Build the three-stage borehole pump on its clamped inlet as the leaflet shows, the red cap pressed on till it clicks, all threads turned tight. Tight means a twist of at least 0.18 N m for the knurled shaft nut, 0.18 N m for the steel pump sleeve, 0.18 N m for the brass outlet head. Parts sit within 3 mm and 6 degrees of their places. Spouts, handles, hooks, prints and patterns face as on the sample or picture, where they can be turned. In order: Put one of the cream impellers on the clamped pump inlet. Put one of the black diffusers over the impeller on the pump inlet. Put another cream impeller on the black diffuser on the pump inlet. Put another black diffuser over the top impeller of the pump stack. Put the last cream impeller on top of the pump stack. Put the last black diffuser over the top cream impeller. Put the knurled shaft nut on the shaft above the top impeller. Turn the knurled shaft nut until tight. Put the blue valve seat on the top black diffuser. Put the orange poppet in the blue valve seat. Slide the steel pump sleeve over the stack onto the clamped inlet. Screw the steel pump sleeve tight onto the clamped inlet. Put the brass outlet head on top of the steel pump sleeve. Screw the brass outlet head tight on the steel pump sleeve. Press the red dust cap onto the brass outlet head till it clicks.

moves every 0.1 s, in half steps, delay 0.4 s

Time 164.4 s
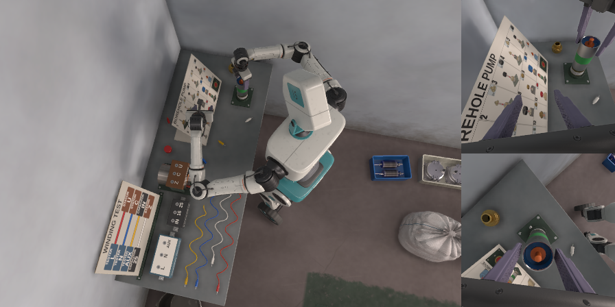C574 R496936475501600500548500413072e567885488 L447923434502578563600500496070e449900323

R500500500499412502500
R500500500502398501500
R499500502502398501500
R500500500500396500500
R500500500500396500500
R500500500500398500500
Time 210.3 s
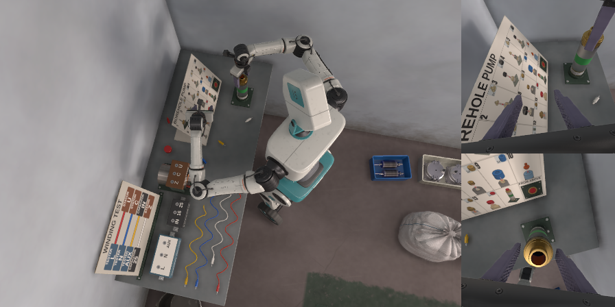C574 R496928475500600500559500581076e568875490 L447923434502578563600500496070e449900323

hold
R500500500500500500495
hold
hold
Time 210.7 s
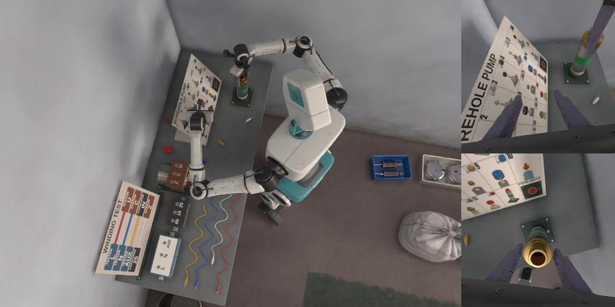C574 R496928475500600500559500581059e568875490 L447923434502578563600500496070e449900323

R500500500500542500500
R500500500500584500500
R500500500500598500500
R500500500500598500500
R502500501500598500500
R502500501500598500500
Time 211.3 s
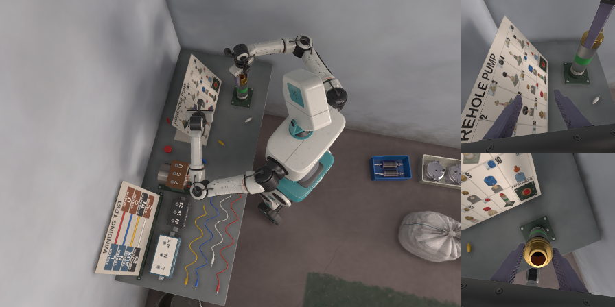C574 R496928475500600500576500566059e568875490 L447923434502578563600500496070e449900323

R502500501500598500500
R502500501500598500500
R502500501500598500500
R502500501500592500512
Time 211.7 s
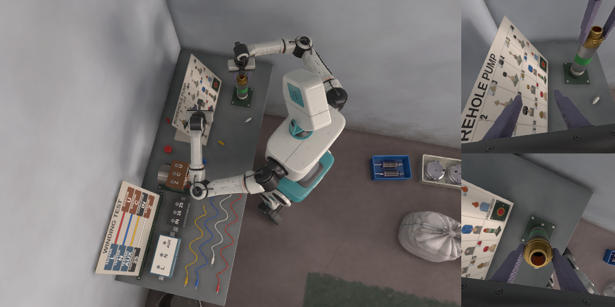C574 R496928475500600500600500497059e568876489 L447923434502578563600500496070e449900323

R502500501500570500500
R502500501500542500500
R502500501500520500500
hold
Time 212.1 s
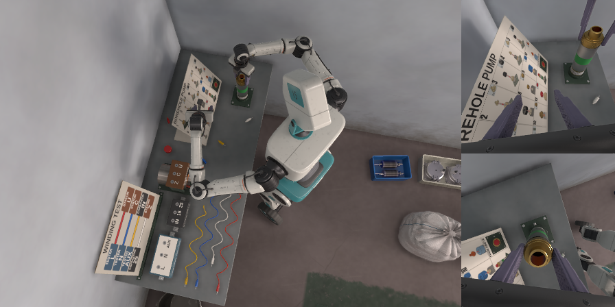C574 R496928475500600500571500430059e568876489 L447923434502578563600500496070e449900323

hold
hold
hold
R500500500500456500500
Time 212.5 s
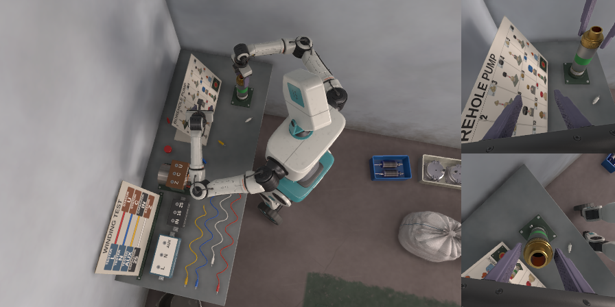C574 R496928475500600500548500412071e568877489 L447923434502578563600500496070e449900323

R500500500500412500500
R500500500500398500500
R500500500500396500500
R498498499500396500500
R498498499499396502500
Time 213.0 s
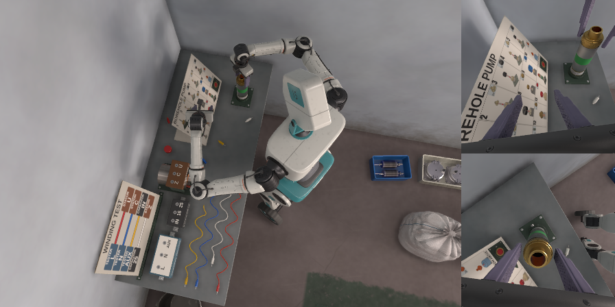C574 R496928475500600500567500426071e568876489 L447923434502578563600500496070e449900323

R500500500499396502500
R502500501500396500500
R500500500502396501500
R498500499502396501500
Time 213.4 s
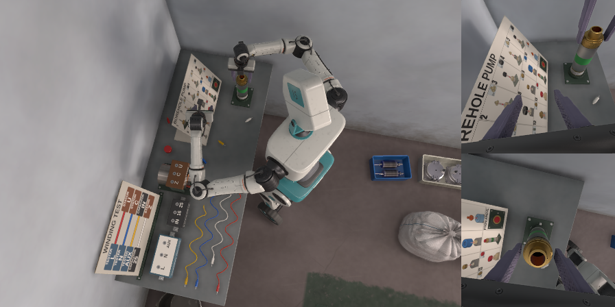C574 R496928475500600500600500496071e568876489 L447923434502578563600500496070e449900323

R500500500500398500500
R500500500500398500500
R500502500500396500500
R500500500500396500500
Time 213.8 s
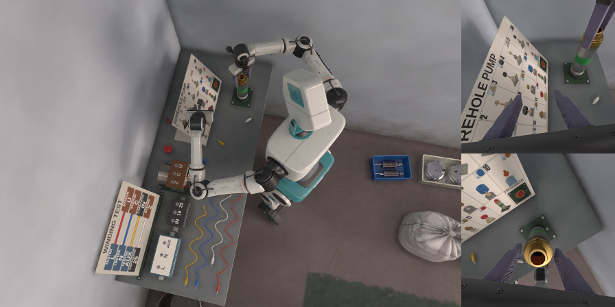C574 R496928475500600500573500569071e568875490 L447923434502578563600500496070e449900323

R500500500500396500500
R500500500500396500500
R500500500500396500500
R500500500500396500500
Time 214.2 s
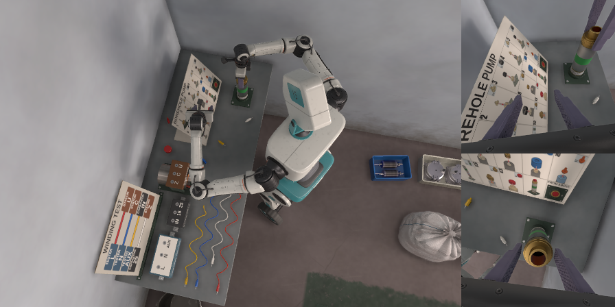C574 R496928475500600500502500600071e568875490 L447923434502578563600500496070e449900323

R500500500500398500500
R500500500500398500500
R500500500500396500500
R500500500500396500500
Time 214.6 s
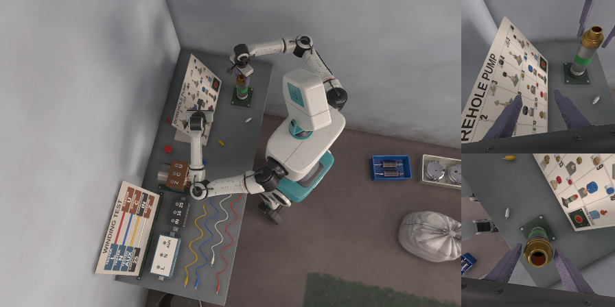C574 R496928475500600500430500572071e568875490 L447923434502578563600500496070e449900323

R500500500500396500500
R500500500500402500485
R500500500501428498500
R500500500501456498500
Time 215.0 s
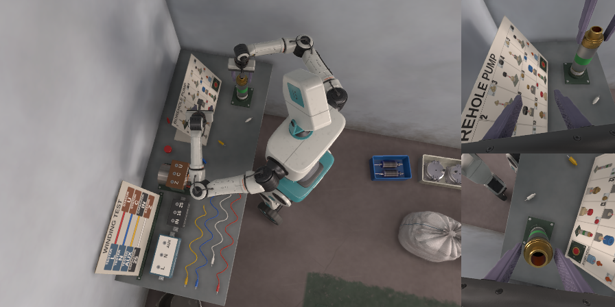C574 R496928475500600500400500501071e568875490 L447923434502578563600500496070e449900323

R500500500500480500500
R502500501500494500496
hold
hold
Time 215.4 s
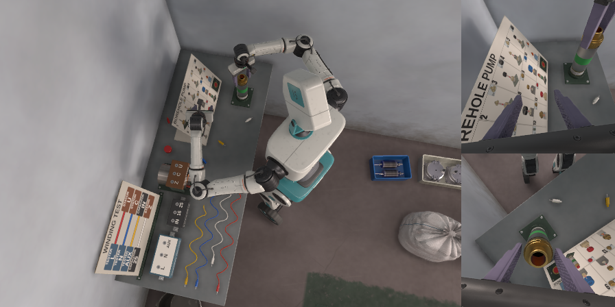C574 R496928475500600500419500442061e568874490 L447923434502578563600500496070e449900323

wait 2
R500500500500544500500
R500500500500588500500
R502500501500604500500
R502500501500604500500
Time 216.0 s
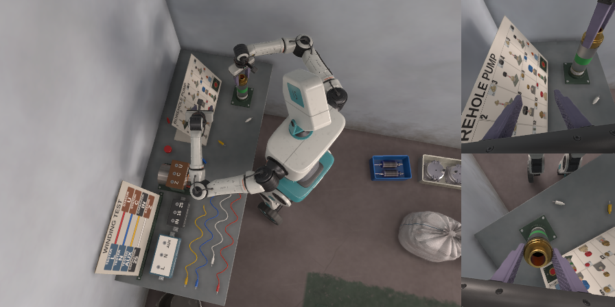C574 R496928475500600500422500437059e568874490 L447923434502578563600500496070e449900323

R502500501500604500500
R502500501500604500500
R502500501500604500500
R502500501500604500500
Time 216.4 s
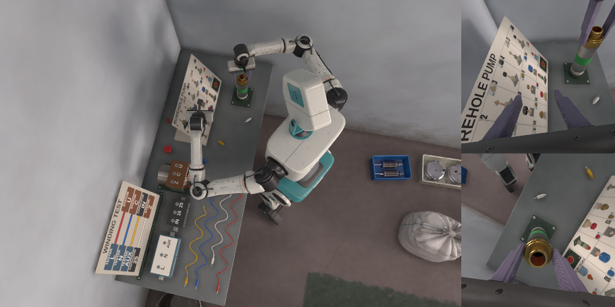C574 R496928475500600500400500495059e568874490 L447923434502578563600500496070e449900323

R502500501500602500500e501494503
R502500501500602500500
R502500501500604500500
R502500501500604500500
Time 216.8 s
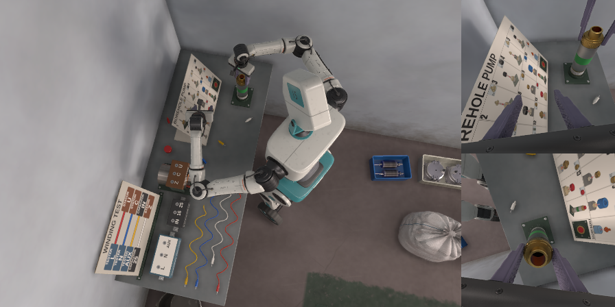C574 R496929475500600500427500568059e568875490 L446923434502578563600500496070e449900323

R502500501500604500500
R502500501500604500500
R503500499500604500500
R503500499500604500500
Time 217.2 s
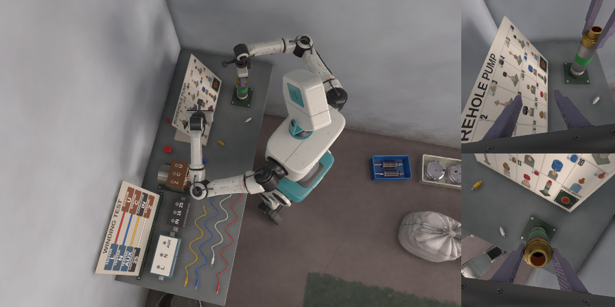C574 R496929475500600500496500600059e568874490 L447923434502578563600500496070e449900323

R503500499500604500500
R503500499500604500500
R501500498500602500500
R501500498500602500500
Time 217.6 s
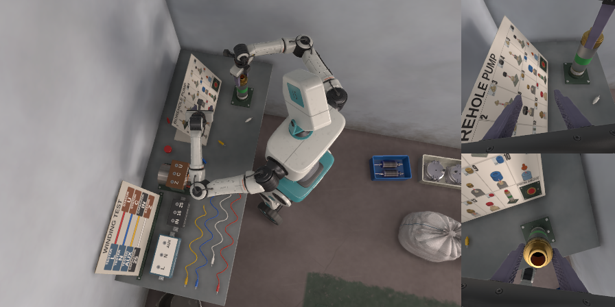C574 R496929475500600500569500572059e568875490 L446923434502578563600500496070e449900323

R501500498500604500500
R501500498500604500500
R500500500500602500500
R500500500500598500512
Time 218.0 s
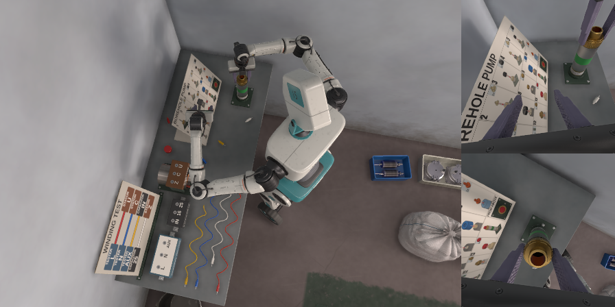C574 R496929475500600500600500502059e568875490 L447923434502578563600500496070e449900323

R500500500500574500500
R500500500500544500500
R500500500500520500500
hold
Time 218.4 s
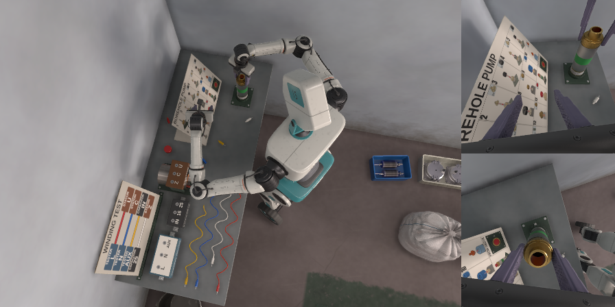C574 R496929475500600500572500431059e568876490 L447923434502578563600500496070e449900323

hold
hold
hold
R500500500500456500500
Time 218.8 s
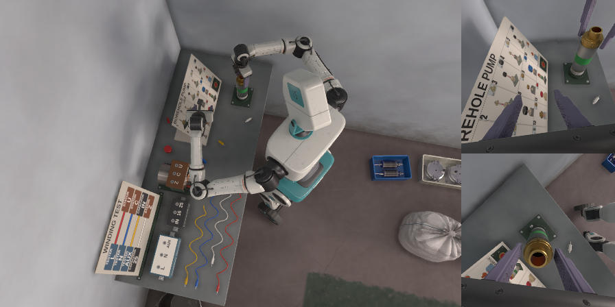C574 R496929475500600500548500413071e568876490 L447923434502578563600500496070e449900323

R500500500500412500500
R500498500500398500500
R500498500500396500500
R500500500500396500500
R500502500500396500500
R500500500500396500500
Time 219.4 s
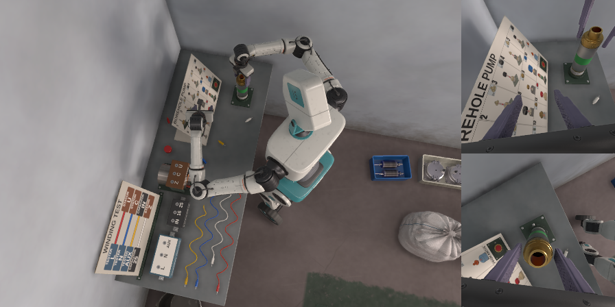C574 R496929475500600500574500433071e568876490 L447923434502578563600500496070e449900323

R500500500500396500500
R500500500500396500500
R500500500500398500500
R500500500500398500500
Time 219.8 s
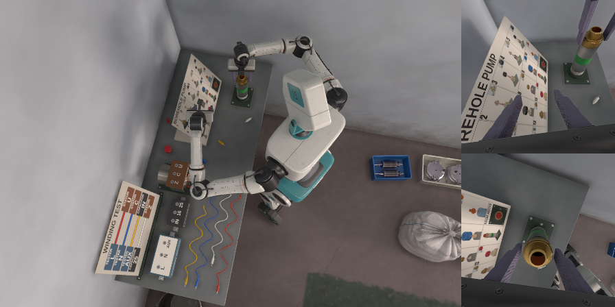C574 R496929475500600500600500506071e568876490 L447923434502578563600500496070e449900323

R500500500500396500500
R500500500500396500500
R500500500500396500500
R500500500500396500500
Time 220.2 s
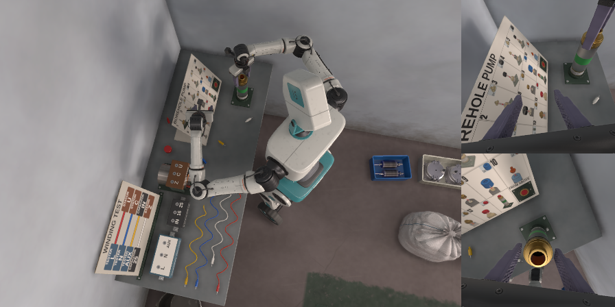C574 R496929475500600500566500575071e568875490 L447923434502578563600500496070e449900323

R500500500500396500500
R500500500500396500500
R500500500500398500500
R500500500500398500500
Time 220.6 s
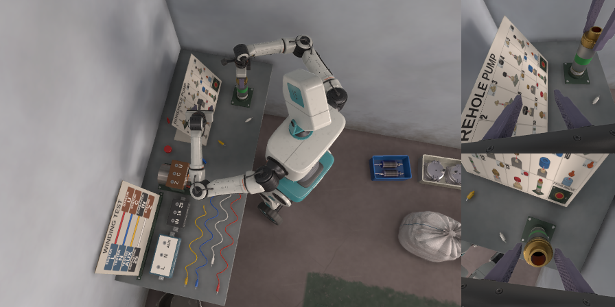C574 R496929475500600500492500600071e568875490 L447923434502578563600500496070e449900323

R500500500500396500500
R500500500500396500500
R500500500500396500500
R500500500500396500500
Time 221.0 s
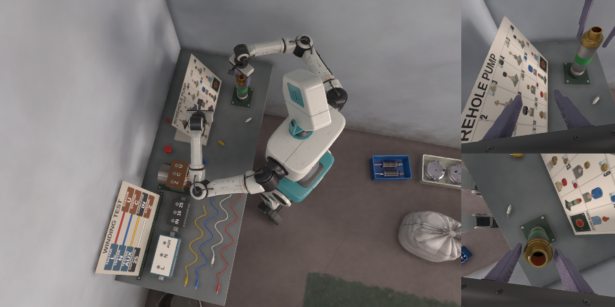C574 R496929475500600500424500565071e568875490 L447923434502578563600500496070e449900323

R500500500501402498485
R500500500501428498500
R500500500500456500500
R500500500500480500500
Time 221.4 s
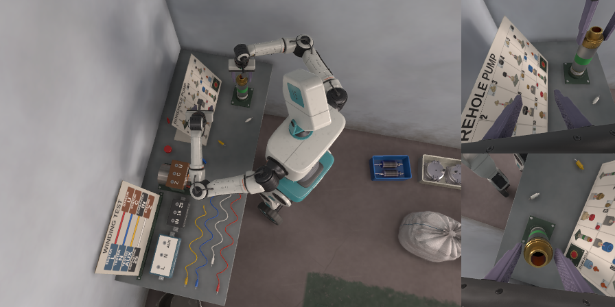C574 R496929475500600500400500491071e569874490 L447923434502578563600500496070e449900323

hold
hold
hold
R502500501500500500496
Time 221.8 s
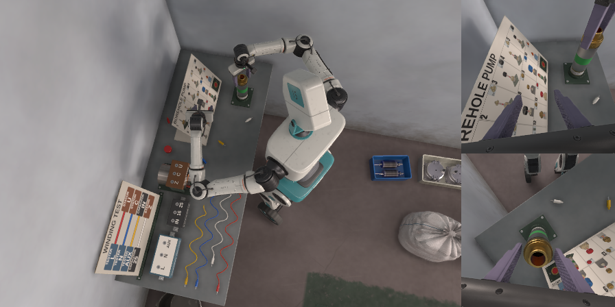C574 R496929475500600500420500439067e568874490 L447923434502578563600500496070e449900323

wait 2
R500500500500544500500
R500500500500588500500
R502500501500602500500
R502500501500602500500
R502500501500604500500
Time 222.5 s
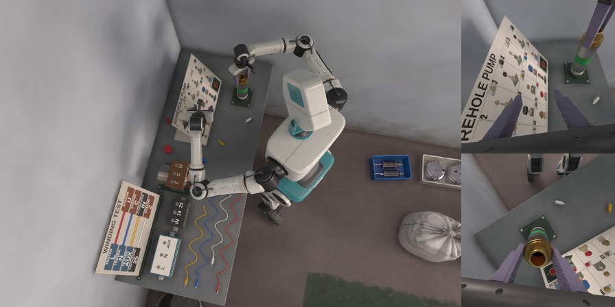C574 R496929475500600500419500441059e568874490 L447923434502578563600500496070e449900323

R502500501500604500500
R502500501500604500500
R502500501500604500500
R502500501500604500500
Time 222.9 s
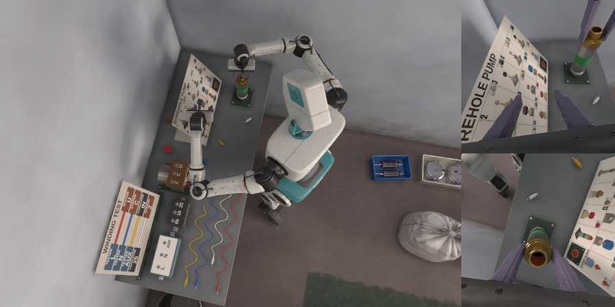C574 R496929475500600500401500514059e568875490 L446923434502578563600500496070e449900323

R502500501500604500500
R502500501500604500500e502498501
R502500501500598500500
R502500501500574500500
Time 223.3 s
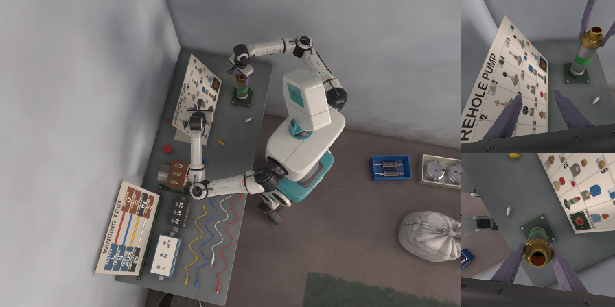C574 R496929475500600500441500581059e568875490 L447923434502578563600500496070e449900323

R502500501500548500500
R502500501500536500500
R502500501500534500500
R502500501500534500500
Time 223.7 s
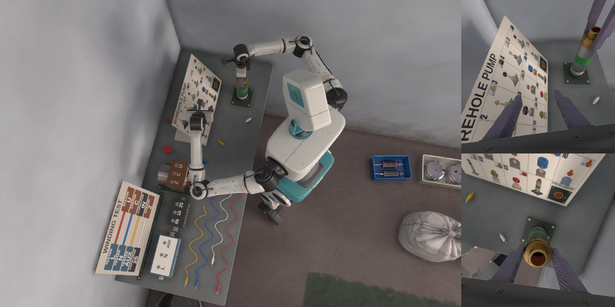C574 R496929475500600500512500599059e568875490 L447923434502578563600500496070e449900323

R502500501500534500500
R502500501500534500500
R502500501500534500500
R502500501500534500500
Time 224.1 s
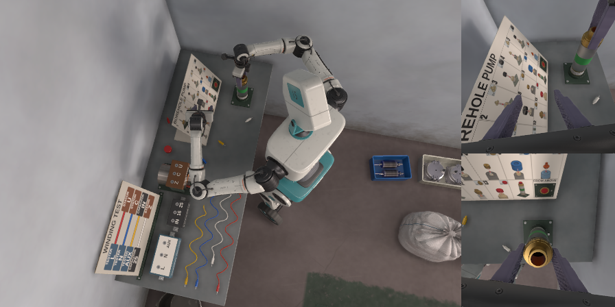C574 R496929475500600500540500592059e568875490 L447923434502578563600500496070e449900323

R502500501500534500500
R502500501500534500500
R502500501500538500500
R502500501500564500500
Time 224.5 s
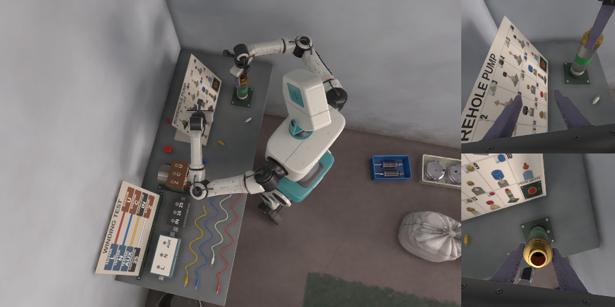C574 R496929475500600500562500578059e568875490 L447923434502578563600500496070e449900323

R502500501500590500500
R500500500500600500500
R500500500500602500500
R500500500500604500500
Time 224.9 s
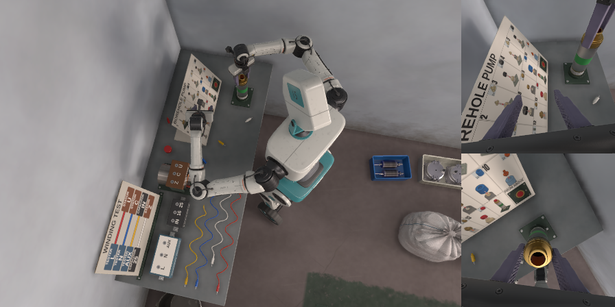C574 R496929475500600500583500556059e568876490 L447923434502578563600500496070e449900323

R500500500500604500500
R500500500500604500500
R500500500500598500513
R500500500500572500500
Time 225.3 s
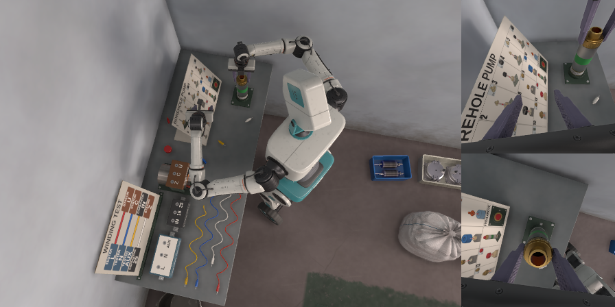C574 R496929475500600500599500483059e568876490 L447923434502578563600500496070e449900323

R500500500500544500500e502494501
R500500500500520500500
hold
R500500500500500500500
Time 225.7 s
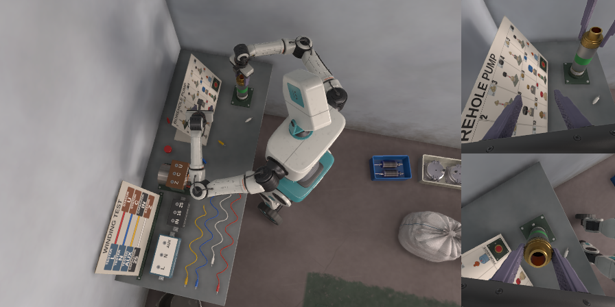C574 R496929475500600500561500420059e568877490 L447923434502578563600500496070e449900323

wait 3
R500500500500456500500
R500500500500412500500
R500500500500398500500
R500500500500396500500
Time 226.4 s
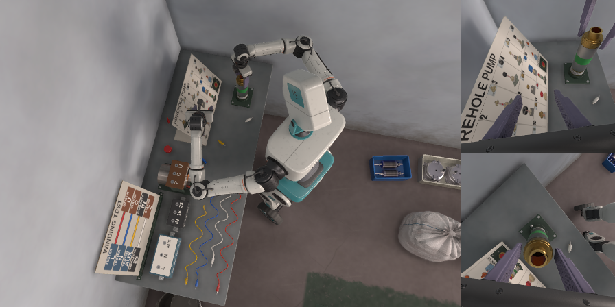C574 R496929475500600500549500413072e568876490 L447923434502578563600500496070e449900323

R500500500500396500500
R500500500500396500500
R500500500500396500500
R500500500500396500500
